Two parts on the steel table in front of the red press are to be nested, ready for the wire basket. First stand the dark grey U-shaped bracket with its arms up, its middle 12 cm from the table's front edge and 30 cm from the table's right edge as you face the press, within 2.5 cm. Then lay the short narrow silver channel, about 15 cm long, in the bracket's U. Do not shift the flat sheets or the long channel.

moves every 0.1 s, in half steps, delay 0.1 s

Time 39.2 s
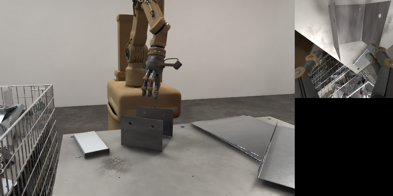C513 R504540437489595471467469411077t500454622i510546623m490545623e495457495

R499500498500500500500
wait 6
R498500499
hold
hold
hold
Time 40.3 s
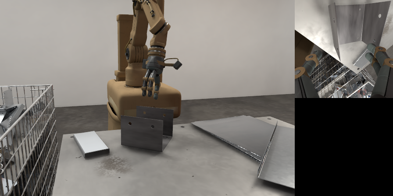C513 R504540437489595471467469411077t500454622i510546623m490545623e495457495

R503512497t500505500i500495500m500495500
R507524496
R511544495i500495500m500495500
R511562495i500495500m500495500
R505570497t500501500i500495500m500495500
R501570498t500502500i500495500m500495500
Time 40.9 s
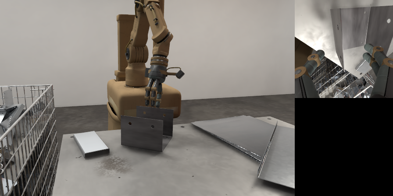C513 R507549436489595471467469411068t500458622i510541623m490540623e498460490

R500560500t500503500i500495500m500495500
R498546501t500503500i500495500m500495500
R498532499t500503500i500495500m500495500
R498520499t500503500i500495500m500495500
Rt500503500i500495500m500495500
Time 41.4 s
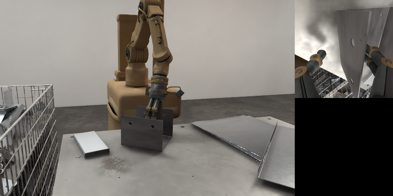C513 R507563436489595471467469411059t500461622i510535623m490534623e502466481

Rt500505500i500495500m500495500
Rt500505500i500495500m500495500
R499500498502500499500t500505500i500495500m500495500
Rt500505500i500495500m500495500
Rt500505500i500495500m500495500
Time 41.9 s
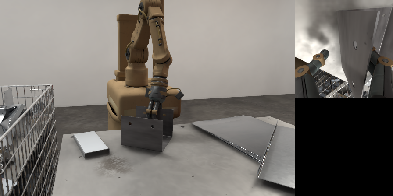C513 R507565436489595471467469411045t500467622i510527623m490527623e502467480

R498500501t500505500i500495500m500495500
Rt500505500i500495500m500495500
Rt500505500i500495500m500495500
Rt500505500i500495500m500495500
Rt500505500i500495500m500495500
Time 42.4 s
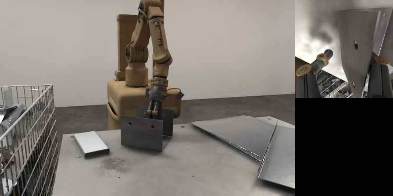C513 R507565436489595472467470410032t500474622i510521623m490520623e502467480

Rt500505500i500495500m500495500
Rt500505500i500495500m500495500
Rt500504500i500495500m500495500
Rt500504500i500495500m500495500
Rt500504500i500495500m500495500
